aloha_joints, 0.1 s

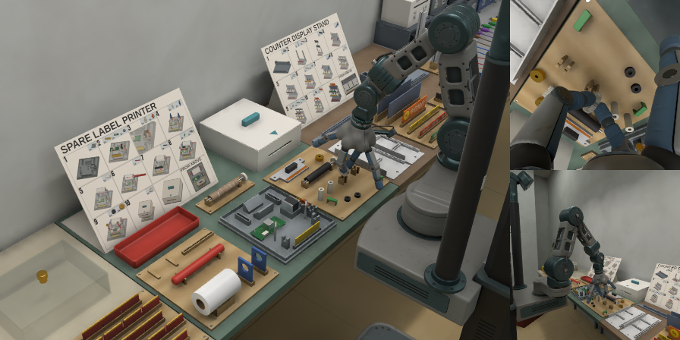R joints 84 -90 10 138 2 22 -83, 383 -141 68, 18 -1 -98, 3 100 0, 4, tips 0 -12 157, 114 0 146, 0 11 157, -115 0 146. Torso joints 574. Base. Camera -374 1217 1130, 51 -64 -58, -77 -64 2
[1.464, -1.574, 0.167, 2.417, 0.030, 0.383, -1.443, 0.02, 0.000, -0.012, 0.157, 0.114, 0.000, 0.146, 0.000, 0.011, 0.157, -0.115, 0.000, 0.146, 0.574, 0.000, 0.000, 0.000]

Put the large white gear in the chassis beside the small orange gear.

[1.380, -1.691, 0.032, 2.432, 0.073, 0.513, -1.260, 0.00, 0.000, -0.003, 0.153, 0.107, 0.000, 0.151, 0.000, -0.002, 0.149, -0.107, 0.000, 0.151, 0.574, 0.000, 0.000, 0.000]
